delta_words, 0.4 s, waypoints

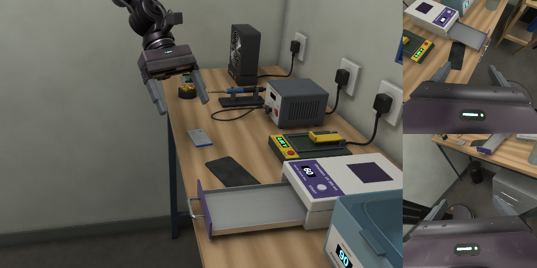R -274 248 165, 30 62 73, 81 23 -53, 110. L -32 294 662, 39 70 -59, -84 1 -54, 90. Camera 441, 1 49 87, 100 -2 0

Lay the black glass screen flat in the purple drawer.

R right 0 tipaway 0 L right 85 down 70 near 8 tipaway 5 cw 4 tipleft 4
